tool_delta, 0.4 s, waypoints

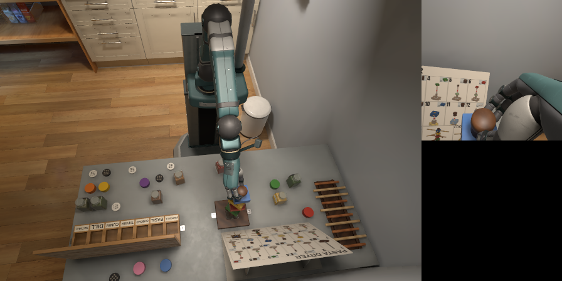R 129 767 257, 40 90 -16, -38 1 -93, 25, tips 11 27 123, 21 70 125, 3 65 125. Base. Camera 1115, 3 86 51, 100 -3 0

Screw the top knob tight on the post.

R502501502500500500501t500498500i500502500m500502500 B500500500
